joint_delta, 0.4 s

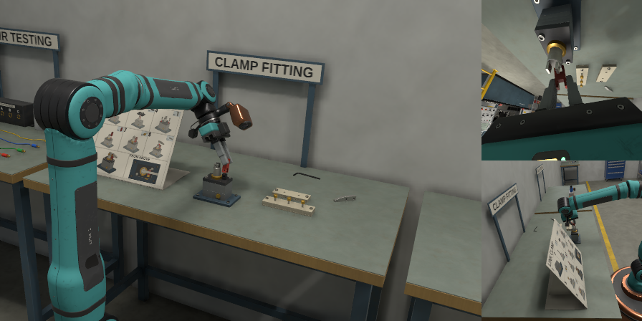R joints 2 -4 106 -35 91 88, 565 -144 992, -20 -57 -80, 97 -1 -24, 19. Camera -683 -714 1482, 87 36 -34, 40 -91 5

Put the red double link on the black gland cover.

R499498506500497503481
